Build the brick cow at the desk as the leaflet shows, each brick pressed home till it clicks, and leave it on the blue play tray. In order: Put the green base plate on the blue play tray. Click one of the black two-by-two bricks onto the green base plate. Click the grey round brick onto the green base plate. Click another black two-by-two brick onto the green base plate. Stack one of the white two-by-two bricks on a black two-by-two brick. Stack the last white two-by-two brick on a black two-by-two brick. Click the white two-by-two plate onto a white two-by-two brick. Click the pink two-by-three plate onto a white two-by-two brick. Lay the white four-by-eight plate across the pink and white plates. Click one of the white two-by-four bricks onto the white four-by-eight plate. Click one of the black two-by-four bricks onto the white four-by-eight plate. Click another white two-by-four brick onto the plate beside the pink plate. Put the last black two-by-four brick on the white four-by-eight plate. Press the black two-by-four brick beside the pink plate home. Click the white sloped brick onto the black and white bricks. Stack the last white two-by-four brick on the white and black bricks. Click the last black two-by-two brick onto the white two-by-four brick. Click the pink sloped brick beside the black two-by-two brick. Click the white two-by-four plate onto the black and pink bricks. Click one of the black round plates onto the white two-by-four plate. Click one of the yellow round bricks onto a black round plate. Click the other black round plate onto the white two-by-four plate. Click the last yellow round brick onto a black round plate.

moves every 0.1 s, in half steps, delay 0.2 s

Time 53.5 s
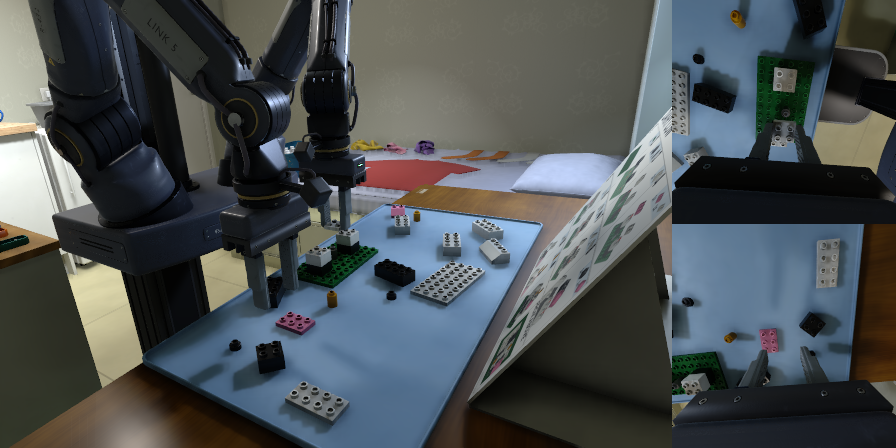C520 R478569379500600500442500418046e428450392 L498567438500600501416500554031e504453490

L480512465
L491510486
hold
hold
hold
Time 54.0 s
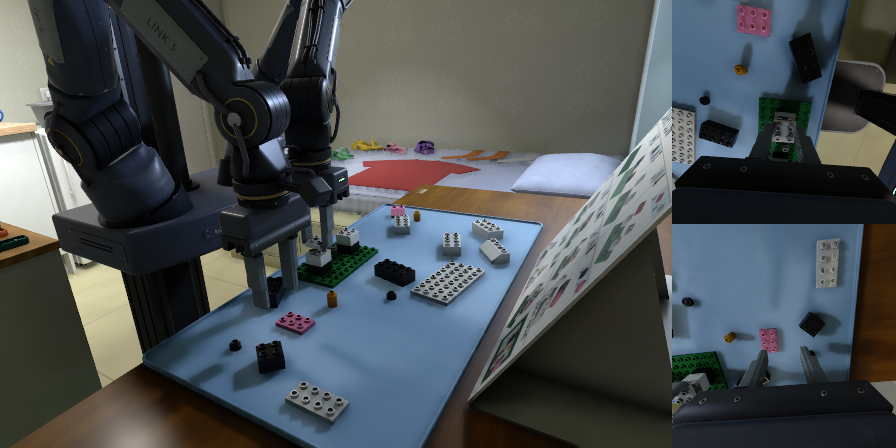C520 R478568379500600500442500418046e428450392 L490569423500600500416500555031e502458479

hold
hold
L501498504
hold
hold
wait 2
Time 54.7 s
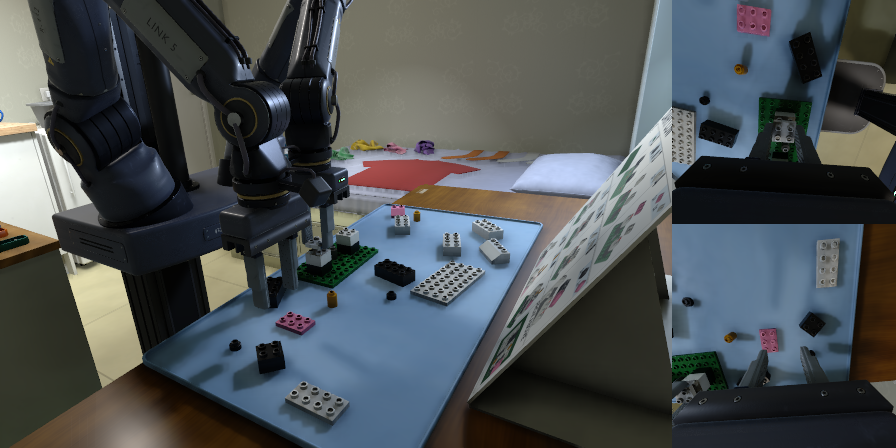C520 R478568379500600500442500418046e428450392 L490569423500600500416500555031e502458480

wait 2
L498504500500502498500
L496508499
L496508499
L498504500
L500502502
L503500505
L503500503
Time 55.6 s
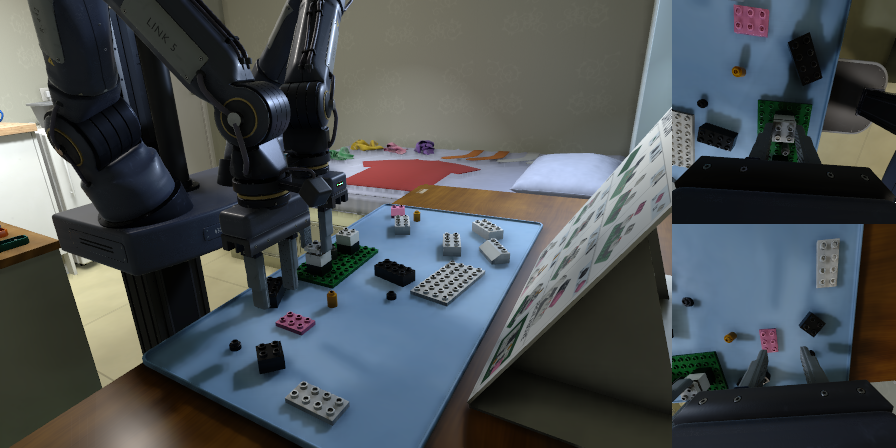C520 R478568379500600500442500418046e428450392 L489571422500600500417500555031e501458478

hold
L498500500
L497500503
L497504503
L498508502
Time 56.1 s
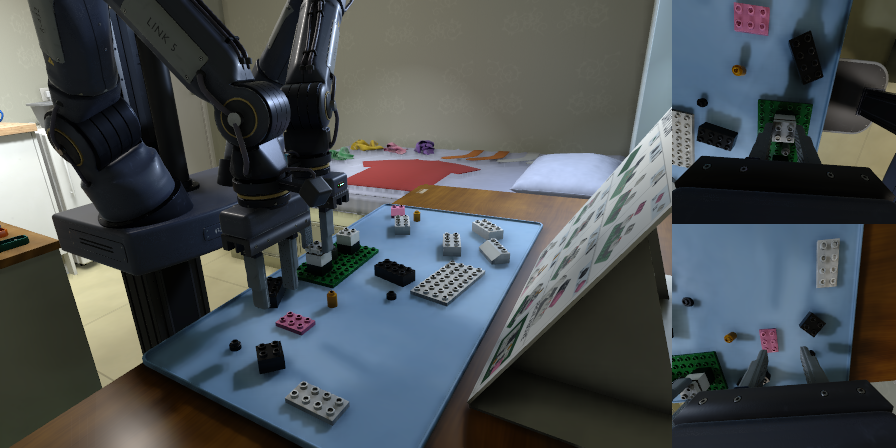C520 R478568379500600500442500418046e428450392 L489571423501600500417500555031e501458478

L498514502
L498518502
L498516502
L498514502
hold
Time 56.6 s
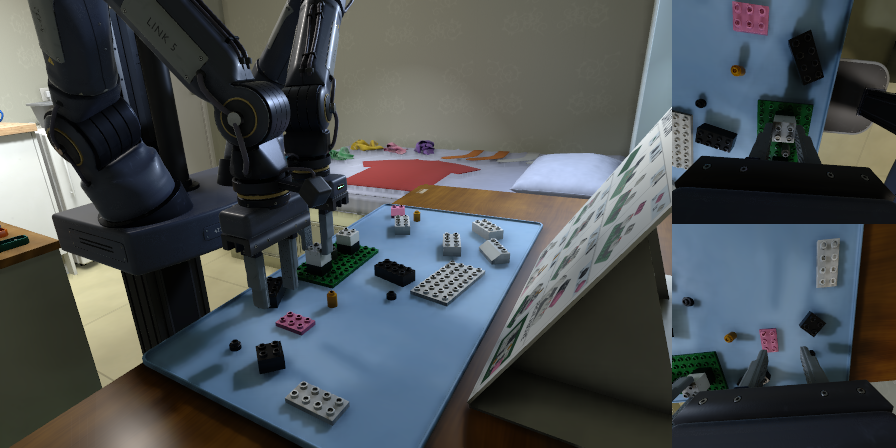C520 R477568379500600500442500418046e428450392 L489572423501600500417501555031e501459478

hold
hold
L498506502500500500510
L498500502500500500508
L498498502
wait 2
L498496502
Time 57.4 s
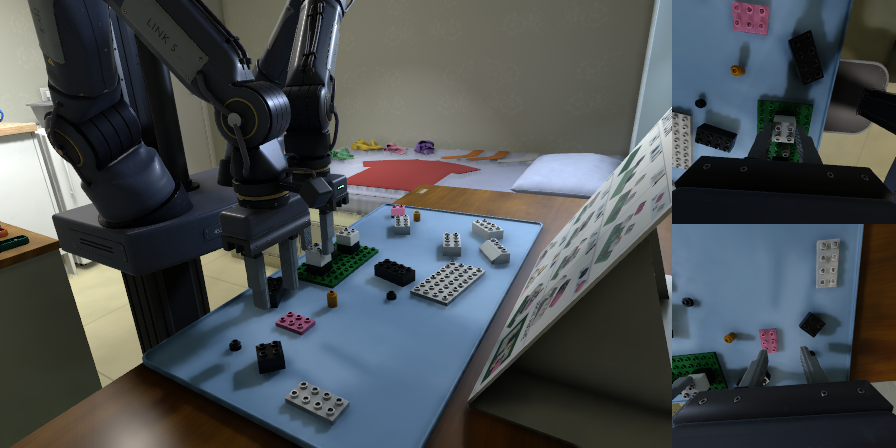C520 R478568379500600500442500418046e428450392 L489572423500600500417500555033e501459478

R504506507 L500484502
R507512515 L502470502500500500507
R513520524 L511470506500498500500
R516526527 L521480510500496500500
R516524525 L532490514500496500500
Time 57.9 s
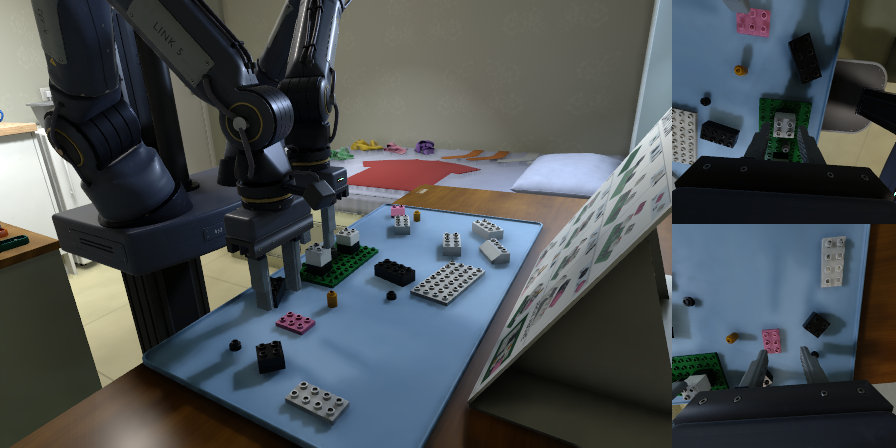C520 R479570381500600500442500418046e430451392 L490568423501600500417501555039e501457479

R511518520 L538496516500494500500
R504508511 L545498519500492500500
R501502506 L552500522500492500500
L569500528500490500500
L585502535500486500500
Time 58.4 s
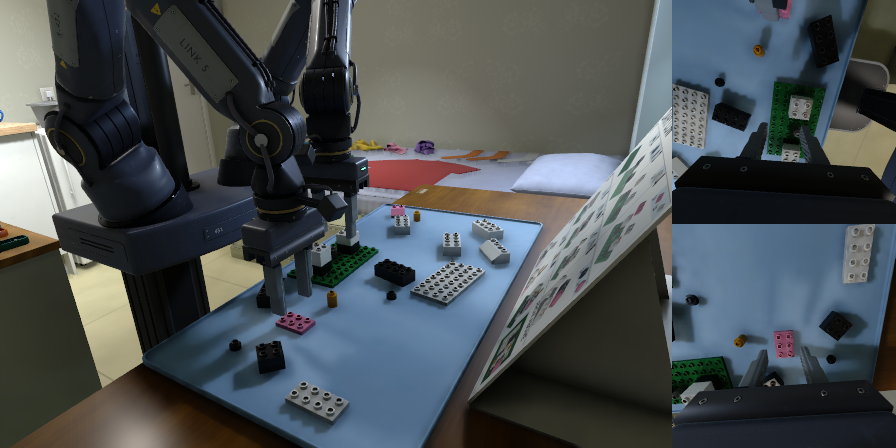C520 R482575385500600500442500418046e436453393 L499566426500600500414500551046e504456485

L596502537500484500500
L598502538500484500500
L598502538500486500500
L601502540500486498500
L598502538500484498500
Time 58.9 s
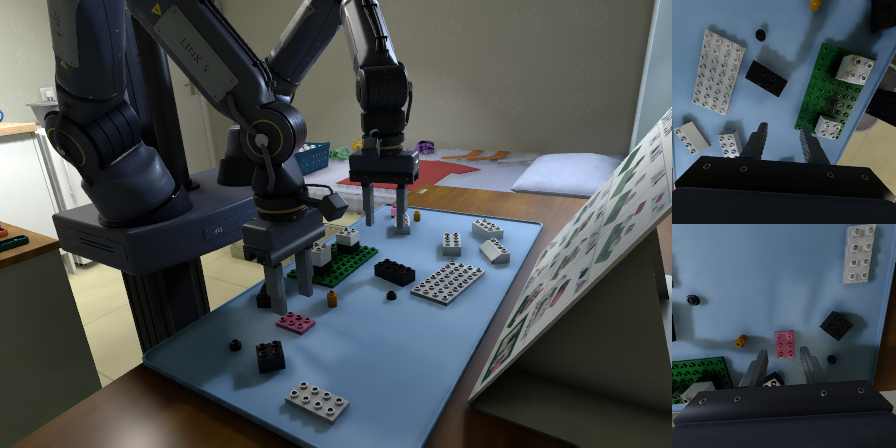C520 R482575385500600500442500418046e436453393 L523567435500600500408500539046e511458494

L596502537500484500500
L592504535500486500500
L579502532500488498500
L563500525500490498500
L543500517500492500500
